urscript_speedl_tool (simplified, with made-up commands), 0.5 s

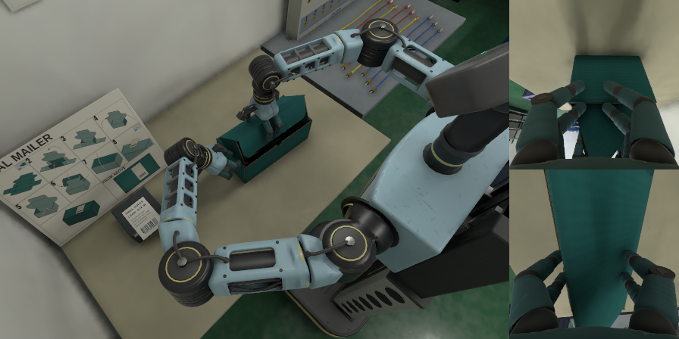R 19 765 570, -1 100 2, -63 -2 77, 78, tips 19 -48 131, 19 47 131, -19 47 132, -19 -48 131. L -83 809 463, 45 82 37, -63 0 77, 24, tips 19 20 131, 19 -20 131, -19 -20 131, -19 20 131. Base. Camera 1722, -1 88 48, 100 1 0

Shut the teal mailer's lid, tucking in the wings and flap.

right: speedl(in_tool([0.000, -0.019, 0.037, -0.43, 0.00, 0.00]), a=5)
right: rq_move(112)
right: set_thumb([0.000, -0.002, 0.000])
right: set_index([0.000, 0.009, -0.001])
right: set_middle([0.000, 0.007, 0.000])
right: set_ring([0.000, -0.009, -0.001])
left: speedl(in_tool([0.000, 0.000, 0.000, 0.00, 0.00, 0.00]), a=5)
left: rq_move(198)
left: set_thumb([0.000, 0.000, 0.000])
left: set_index([0.000, 0.000, 0.000])
left: set_middle([0.000, -0.003, -0.001])
left: set_ring([0.000, 0.000, 0.000])
set_base([0.000, 0.000, 0.000])
